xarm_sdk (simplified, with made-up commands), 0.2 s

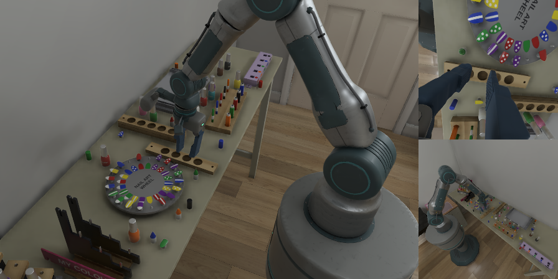R 533 22 878, 7 2 -100, 98 18 7, 34. Base. Camera -62 692 1672, 45 -62 -64, -78 -62 5
arm.set_servo_cartesian([533.4, 22.4, 878.3, 175.7, -0.3, 100.4])
arm.set_gripper_position(321)
base.move(0.0, 0.0, 0.0)

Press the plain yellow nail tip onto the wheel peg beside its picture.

arm.set_servo_cartesian([553.0, -27.9, 865.3, 175.4, 0.0, 107.8])
